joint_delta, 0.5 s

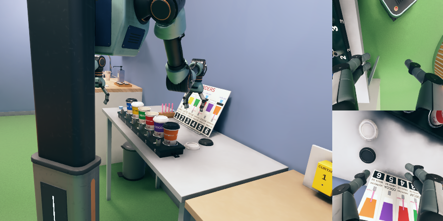R joints 33 0 73 0 -106 -73, 583 -239 184, 0 0 -100, 29 96 0, 78, tips 0 -48 145, 12 46 147, -12 47 147. L joints 7 15 105 16 -111 -38, 442 311 162, 0 1 -100, -74 67 0, 76, tips 0 48 145, 12 -46 147, -12 -46 146. Torso joints 915. Base. Camera -612 -513 459, 91 33 -24, 36 -93 7

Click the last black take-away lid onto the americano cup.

R450603547594500478501t500500500i500500500m500500500 L501501499501501500501t500500500i500501500m500499500 B500500500
